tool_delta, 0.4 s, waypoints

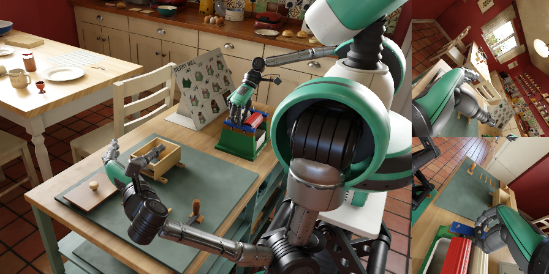R 163 589 1087, 1 100 1, -68 2 -74, 20, tips 13 27 123, 25 62 125, 5 63 125, -9 41 57, -21 40 52. L -138 416 619, 23 -8 97, 96 -12 -24, 96, tips 15 12 123, 21 -106 124, 4 -106 125, -13 -107 122, -28 -104 102. Base. Camera 738, 3 52 85, 100 -5 0

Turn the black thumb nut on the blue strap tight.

R501497500499499532485t505525491i496484494m500484493r499503499l500500500 L499501501500500500500 B500500500
